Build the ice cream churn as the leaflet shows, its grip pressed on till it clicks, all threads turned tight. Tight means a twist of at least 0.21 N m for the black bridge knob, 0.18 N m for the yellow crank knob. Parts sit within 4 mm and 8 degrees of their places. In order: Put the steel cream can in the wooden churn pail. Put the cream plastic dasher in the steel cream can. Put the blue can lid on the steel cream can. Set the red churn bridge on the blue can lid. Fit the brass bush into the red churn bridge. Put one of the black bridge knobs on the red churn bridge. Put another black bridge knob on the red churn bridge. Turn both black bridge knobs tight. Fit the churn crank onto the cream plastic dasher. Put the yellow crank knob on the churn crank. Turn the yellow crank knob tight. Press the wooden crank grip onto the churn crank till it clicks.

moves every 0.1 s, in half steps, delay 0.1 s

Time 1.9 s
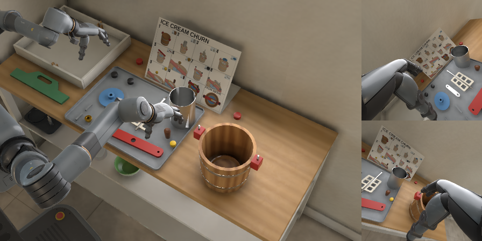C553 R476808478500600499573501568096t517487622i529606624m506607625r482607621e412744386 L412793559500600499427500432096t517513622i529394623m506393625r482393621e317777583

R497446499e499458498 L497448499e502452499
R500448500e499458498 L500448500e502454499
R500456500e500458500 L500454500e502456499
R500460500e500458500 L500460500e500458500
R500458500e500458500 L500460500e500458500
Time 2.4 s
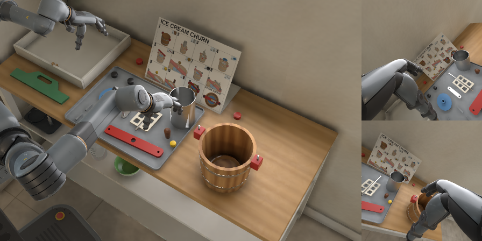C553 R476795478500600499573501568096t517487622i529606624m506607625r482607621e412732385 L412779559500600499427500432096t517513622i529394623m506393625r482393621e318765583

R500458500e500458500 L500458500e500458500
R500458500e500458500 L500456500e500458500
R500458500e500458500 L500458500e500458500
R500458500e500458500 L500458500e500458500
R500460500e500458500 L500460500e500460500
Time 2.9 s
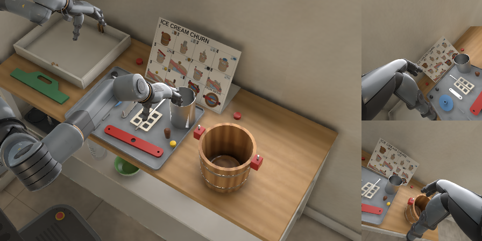C553 R476783478500600499573501568096t517487622i529606624m506607625r482607621e412721385 L412768559500600499427500432096t517513622i529394623m506393625r482393621e318754583

R500458500e500458500 L500458500e500458500
R500458500e500458500 L500460500e500458500
R498458501e500458500 L498460501e498458501
R498458501e500458500 L498458501e498458501
R500462500e500458500 L500462500e500460500
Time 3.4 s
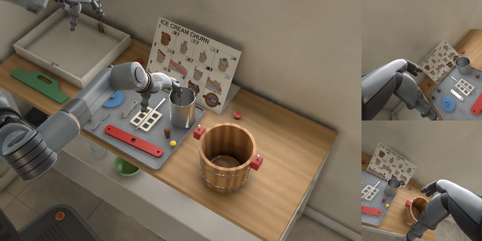C553 R476772478500600499573501568096t517487622i529606624m506607625r482607621e412709385 L412757559500600499427500432096t517513622i529394623m506393625r482393621e318742583

R500472500e501458502 L500470500e498464501
R500484500e501472502 L499484498e498478501
L500494500
hold
hold
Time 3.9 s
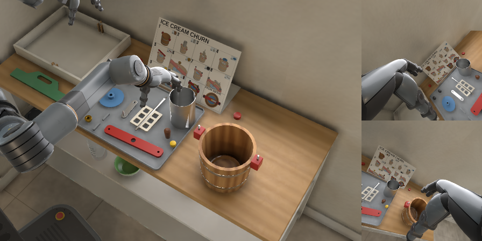C553 R476767478500600499573501568096t517487622i529606623m506607625r482607621e412701386 L412752559500600499427500432096t517513622i529394623m506393625r482393621e317735583

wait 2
B500500499
B500500495
B500500488
B500500480
R500500496 L501500497 B500500473
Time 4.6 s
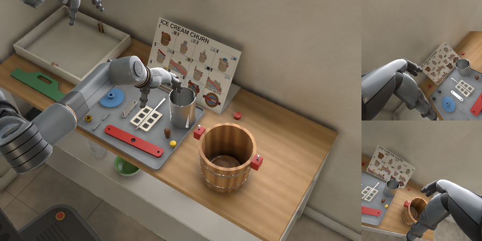C553 R476767476500600499574501567096t517487622i529606623m506607625r482607621e411701385 L413752559500600499426500433096t517513622i529394623m506393625r482393621e319735583

B500500466
B500500460
L501498497 B500500455
B500500449
R501500497 B500500444
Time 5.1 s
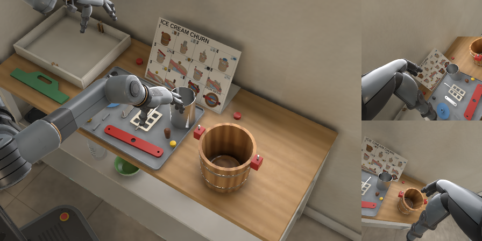C553 R477767456500600499582501557096t517487622i529606623m506607625r482607621e400701374 L426752546500600499418500443096t517513622i529394623m506393625r482393621e336735583

B500500439
B500500434
B500500429
B500500425
L499500498 B500500422
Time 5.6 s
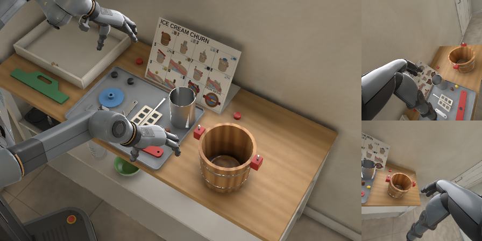C553 R473767420499600499593501536096t517487622i529606623m506607625r482607621e379701359 L444752520500600499407500464096t517513622i529394623m506393625r482393621e365735577

L499500498 B500500420
R497498499 B500500418
L499498498 B500500415
B500500414
B500500414
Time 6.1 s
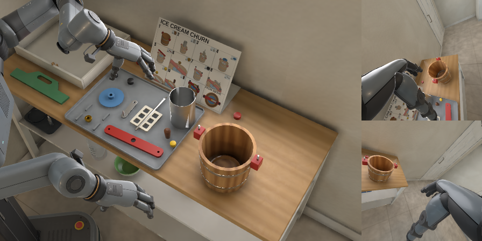C553 R456767378499600500600501507096t517487622i529606623m506607625r482607621e347701348 L458752482500600499400500494096t517513622i529394623m506393625r482393621e400735560

B500500414
B500500415
B500500416
B500500418
B500500421
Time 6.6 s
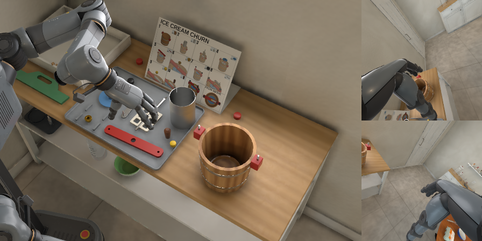C553 R428767345499600500598501478096t517487622i529606623m506607625r482607621e312701347 L460752443499600500403500522096t517513622i529394623m506393625r482393621e428735532

B500500425
L499500503 B500500428
R501500502 B500500432
B500500437
B500500442
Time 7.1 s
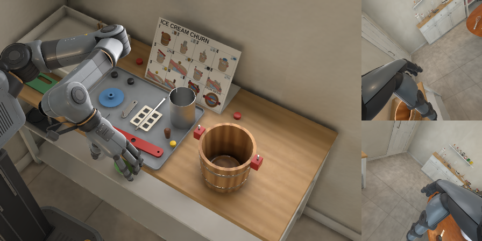C553 R388767319499600500586501449096t517487622i529606623m506607625r482607621e282701355 L449752403499600500414500551096t517513622i529394623m506393625r482393621e445735501

B500500447
B500500453
B500500459
L502500504 B500500466
R503498503 B500500472
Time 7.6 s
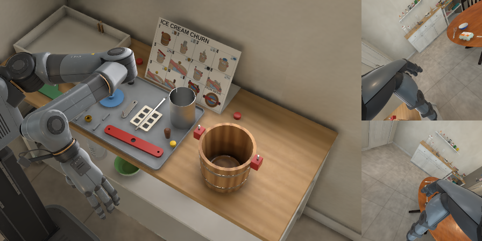C553 R361767309499600500575501433096t517487622i529606623m506607625r482607621e263701366 L436752380499600500426500567096t517513622i529394623m506393625r482393621e451735477

B500500479
R503500501 B500500485
R503500501 L503500501 B500500492
B501500500
B504500509
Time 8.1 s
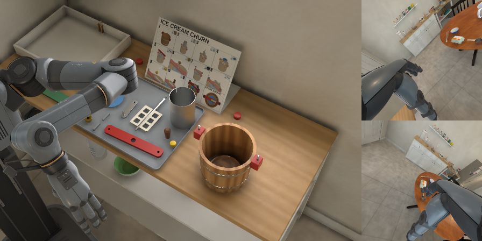C553 R350767308499600500569501428096t517487622i529606623m506607625r482607621e257701370 L430752373499600500431500572096t517513622i529394623m506393625r482393621e453735468

B508500519
L504500500 B513500530
R508502499 B517501539
L509502501 B521501548
B524501554
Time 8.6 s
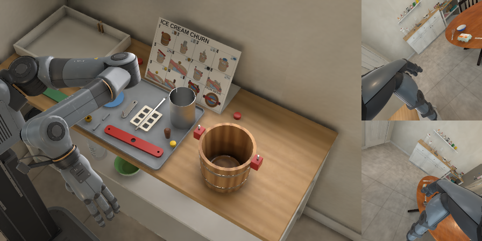C553 R365767307500600500575500434096t517487622i529606623m506607625r482607621e268701361 L440751378500600500425500566096t517513622i529394623m506393625r482393621e455735474

B527501560
R503498501 B530502566
B532502572
B534503576
L503502503 B536503579
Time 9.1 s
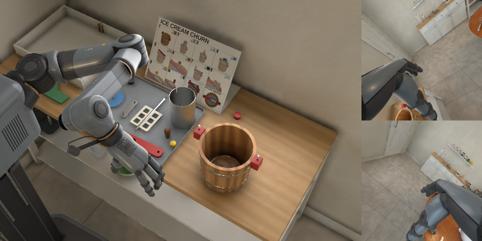C553 R411767310500600500588500453096t517487622i529606623m506607625r482607621e303701340 L467751397500600500412500547096t517513622i529394623m506393625r482393621e459735495

B537503580
B537503579
B536503580
B535503579
R497498503 B535503576
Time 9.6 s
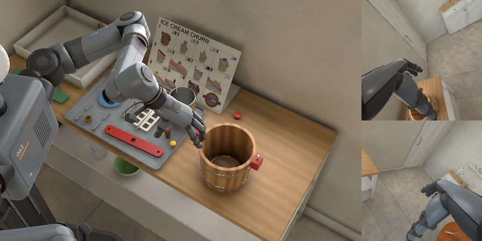C553 R468767330499600500598501482096t517487622i529606623m506607625r482607621e355701326 L495752430499600500402500518096t517513622i529394623m506393625r482393621e457735521

B533503571
B531502565
B528502559
B525502554
R495498498 B521502548
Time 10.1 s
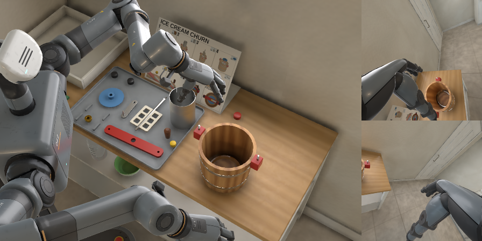C553 R510767362499600500600501508096t517487622i529606623m506607625r482607621e403702328 L510752465500600499400500492096t517513622i529394623m506393625r482393621e449735542

L495498498 B518501538
R495498498 B514501529
L498498496 B509501521
R496500495 B505501513
L496498495
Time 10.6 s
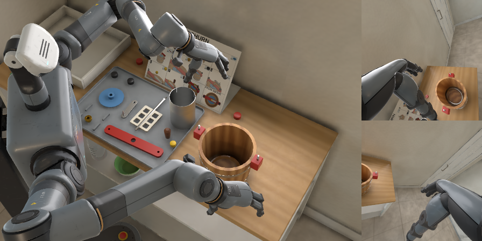C553 R528767382499600499598501522096t517487622i529606623m506607625r482607621e426701333 L514752484500600499402499478096t517513622i529394623m506393625r482393621e443735552

R494498496
R497498497 L497498497
hold
hold
hold
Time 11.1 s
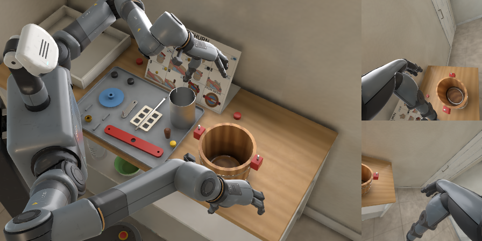C553 R528767382500600500597501522096t517487622i529606623m506607625r482607621e427701334 L513751484500600499402500478096t517513622i529394623m506393625r482393621e443735552

hold
hold
hold
hold
Lt500503499i500496498m500499499
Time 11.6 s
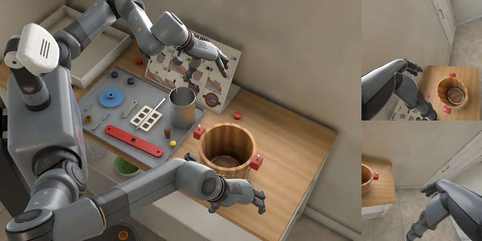C553 R528767382499600500597501523096t517487622i529606623m506607625r482607621e427701334 L513751485500600499403500478096t517513622i529394623m506393625r482393621e443735553

Lt500510495i501489494m500492496r500496498
Lt500517491i502480488m500488493r499489494
Lt500520486i502479485m500481486r498481487
Lt500515488m500486489r498481486
Li501492491
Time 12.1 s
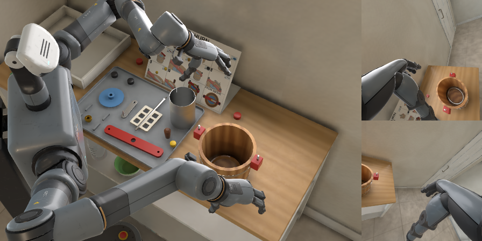C553 R528767382499600500597501523096t517487622i529606623m506607625r482607621e427701334 L514752485500600499403500478096t517528614i531378616m506381617r481383615e443735553

Lm500493495r499493494
hold
hold
Rr500499500 Lm500499499
Rr502482501
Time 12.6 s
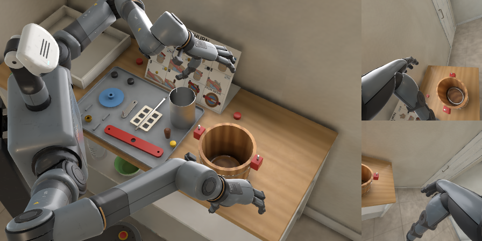C553 R528767382499600500597501523096t517487622i529606623m506607625r482607621e427701334 L514752485500600499403500478096t517536607i532370607m506369608r479369604e443735553

Rr504452490
Rr505437462
Rr503455450
Rr501481461
Rr500497479
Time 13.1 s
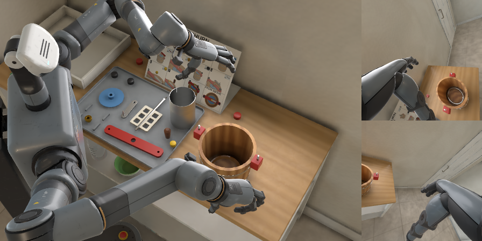C553 R528767382499600500597501523096t517487622i529606623m506607625r487543589e427701334 L513752485500600499403500478096t517536607i532370607m506369607r479369604e443735553

Rr500500492
R501504502t500502501i500498501m500498500r500500495 L499504503t500498502i500503503m500502502r500503503
R518528516503494497500t500507502i499493501m500492500r500500498 L492532523500494500500t500494506i499509507m500508507r501509507
R535556531507486495500t500511502i499489501m500488500 L487564547500486500500t500489509i499511509m500512510r501512509
R539566536508482494500t500510501i499488500m500488500 L487572551500484500500t500493506i500503501m500501500r501506504
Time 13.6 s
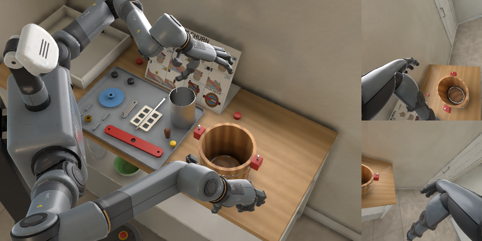C553 R531771385501600501597499526094t517491623i529601625m506602625r487541567e429703333 L512756488500600499403500474096t517532611i531375611m506373611r480374609e442736554

R537558530508484492500t500512500i499489500m500488500 L490562543500486500500t500500501i500501501m500501501r500501501
R532550524510484492500t500510500i499488500m500488500e545638451 L489554537500486500500t500498501i500503502m500503502r500502502
R531552522510484494500t500511500i499488500m500488500e541644463 L486554538500486500500t500496503i500501501m500502501
R540568533514474492500t500512500i499488500m500488500e549640488 L482570551500480500500t500487507i500508504m500505502
R552588547520466490500t500511500i500495500m500490500 L480590567501472502500t500499500i500502501m500502502
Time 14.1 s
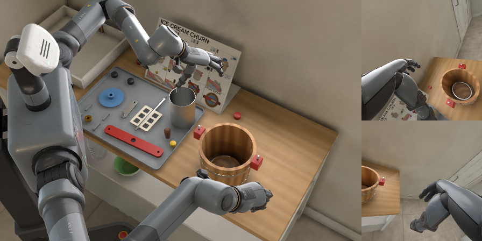C553 R541786393506599510591491541058t517508624i527582625m506583625r487540567e444734322 L509773500501600499408500461096t517525617i531380615m506378615r481380614e431743561

R559600553524462490500t500509500i500495500m500495500 L480602576501470502500t500503498i500503503m500505504r500503502
R562600554525460492500t500502500i500497500m500497500 L480604578500468500500t500505497i500498500m500501502r500501500e453522517
R560598551526460494500t500502500 L479602574500466500500i500499500r500500499e458520513
R559598549524462496500t500502500i500498500m500497500 L478600572500466500500m500499499e465520510
R559596547523466499500t500511498i500494499m500493498r500500497 L477598570502466499500e470528506
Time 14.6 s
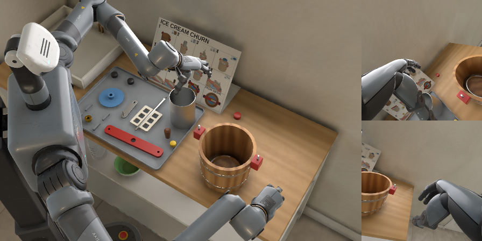C553 R556812408504594534569473567042t517517624i526575625m506575625r487540567e459767330 L504800520500600499424499435096t517525616i530382617m506381618r481382614e418749566

R558592550522470500500t500503500i500498500m500499500r500500499 L479596569502466499500r500499500e476530504
R551582550515476500500t500499500i500501500m500502500r500500501 L479596569500466500500
R542578543512482502500r500500502 L479600569500466500500
R526546526506490500500r500500501 L481600569500464500500
R508520508 L480602567500464500500
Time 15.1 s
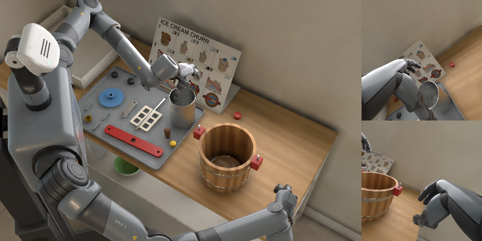C553 R570834421493587548552462577038t517520624i526574625m506574624r487540567e477783360 L499827539500600500449500414096t517525616i530382616m506381617r481381614e412757567

L481590553502472499500e500534494
L483576537502480499500e501530493
L491546521e502518495
L499518507
hold
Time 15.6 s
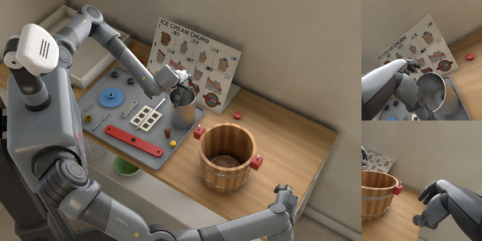C553 R570835421493588548552462577039t517519624i526575625m506575624r487540567e479783363 L495847550500600500467500406096t517525616i530382616m506381617r481381614e411766566

hold
hold
hold
hold
R500498500 L500498500
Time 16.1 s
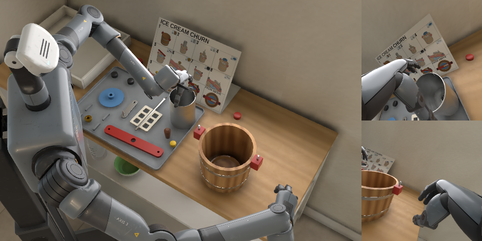C553 R570835421493588548552462577039t517519624i526575625m506575624r487540567e479783363 L495847550500600500467500406096t517525616i530382616m506381617r481381614e412766566

hold
hold
L501514502
L502530504
L502538504
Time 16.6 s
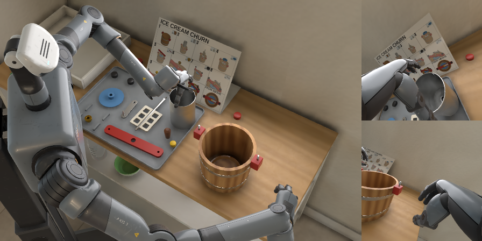C553 R570835421493588548552462577039t517519624i526575625m506575624r487540567e479783363 L496848551500600500467500406096t517525616i530382616m506381617r481381614e412766566

L501536502t500497501i500504503m500502502r500503502
L500536500t500495502i499506504m500504503r501505503
L500532500i499507504m500505503r501505503
L499520498t500496501i499508504m500505503r500505503
Lt500498501m500505503r500504503
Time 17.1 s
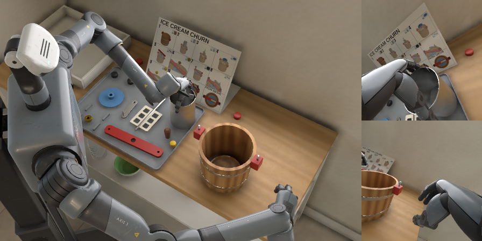C553 R570835421493588548552462577039t517519624i526575625m506575624r487540567e479783363 L496858551500600500467500406096t517521618i530387620m506385620r481386616e413772564

Lt500503499i500502501m500504503r500504503
L497502499m500505503r500504503
Lm500505502r501505502
Lt500501499m500506501r501506501
Lt500501499m500505500r501506501
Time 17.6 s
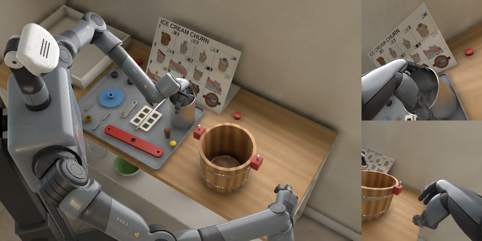C553 R570835421493588548552462577039t517519624i526575625m506575624r487540567e479783363 L496858551500600500467500406096t517523617i530388621m506392624r482392621e413772563

Lm500505500r500505500
Lt500495502i500505502m500502501
L500500500t500484506i499512504m500506501
R499500498 L500496500t500472508i499518505m500509502
L500470500t500470507i499519505m500511501
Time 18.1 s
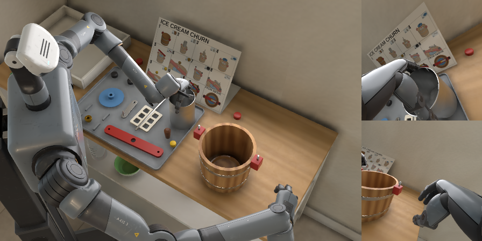C553 R570835421493588548552462577039t517519624i526575625m506575624r487540567e479783363 L496858551500600500467500406096t517519618i529391622m506396624r482398621e413772563

L503438501t500471505i499521506m500516501r500501500
L506406498i499520505m500518500r500503500e494452516
L504388494i499518504e498440516
L507378486i499520504m500519500r500506501
L510378483500502500500
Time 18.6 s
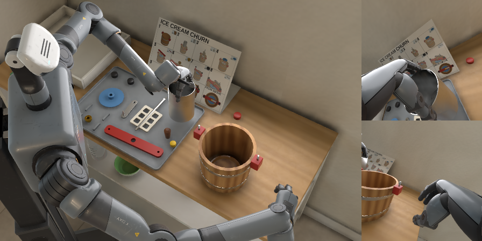C553 R570835421493588548552462577039t517519624i526575625m506575624r487540567e479783363 L496838550500600500467500406096t517513621i529395623m506395625r483400621e411763567

L516382476501508502500i499519504r500506501
L520386470501516502500
L523392462500526500500
L527400452500534500500t498477503i499519505e511464500
L534408440500540500500e523468497
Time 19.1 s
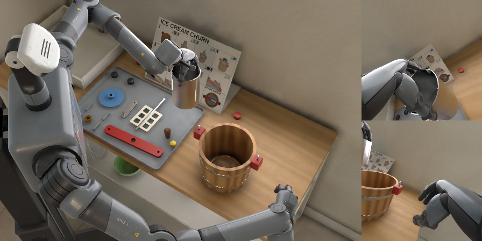C553 R570835421493588548552462577039t517519624i526575625m506575624r487540567e479784363 L501808542500600500453500412096t518512622i529394623m506394624r483400621e411752568

L540418429500548500500i499521505m500521501
L546434418500556500500i499522505
L552450411500562500500t497477502i499521505
L554470406498564501500t497478502i499521505
L555486403498568501500i499521505
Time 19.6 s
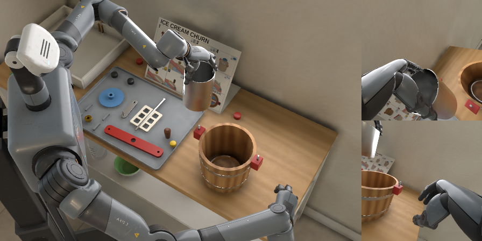C553 R570835421493588548552462577039t517519624i526575625m506575624r487540567e479783363 L513790521500600501416500446096t518512622i529392623m506393625r483399621e420748566

L554500401500568500500i499522505e555516475
Re501498502 L552514402500568500500i499522505e554516473
L551528405499568498500t496480502i499522505e554522469
L550540407497566499500i499522506e554528464
L548546417497554499500i499522506e553526461
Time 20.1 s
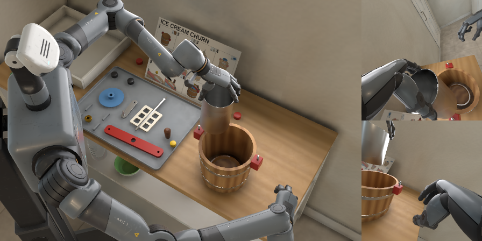C553 R570835421493588548552462577039t517519624i526575625m506575624r487540567e479783363 L528794495500600501400500508096t518512622i529392623m506392624r483399621e435752559

L538556430499542498500i499522506
L522564458500524500500t496481502i499523506
L505568485i499523506r501508502
L498570501i499523506
L494572502499500498500i499523506m500523501
